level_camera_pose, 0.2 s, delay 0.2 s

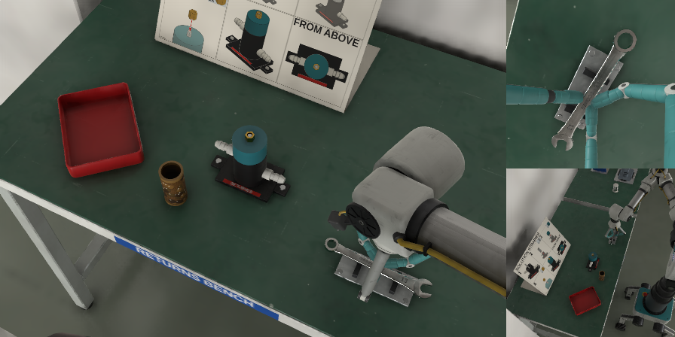R 193 844 375, 1 100 0, 49 0 87, 6, tips 0 -16 166, 5 4 164, -4 4 165. Base. Camera 845, 0 83 56, 100 0 0
R548711344501600500549500587006t500500500i500500500m500500500 B500500500

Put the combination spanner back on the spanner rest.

R548713344500600500550500587011t500521487i482488486m518488486
